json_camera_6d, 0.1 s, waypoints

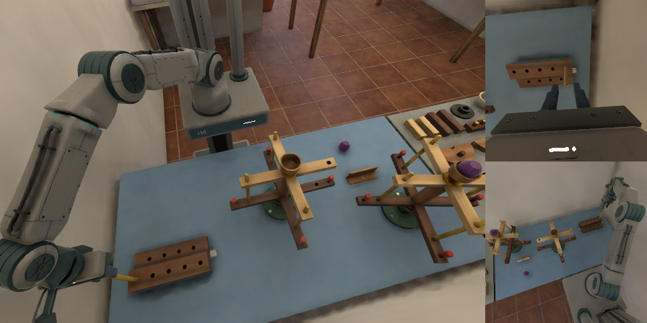R -335 274 522, 4 54 84, -97 22 -10, 30. Base. Camera 799, -5 -53 -84
{"arm": {"position": [-0.335, 0.274, 0.522], "rotation": [0.240, 0.815, -0.527, -0.970, 0.222, -0.099], "gripper": 0.030}, "base": [0.000, 0.000, 0.000]}

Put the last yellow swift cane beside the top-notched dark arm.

{"arm": {"position": [-0.333, 0.297, 0.554], "rotation": [0.241, 0.815, -0.527, -0.970, 0.223, -0.099], "gripper": 0.030}, "base": [0.000, 0.000, 0.000]}
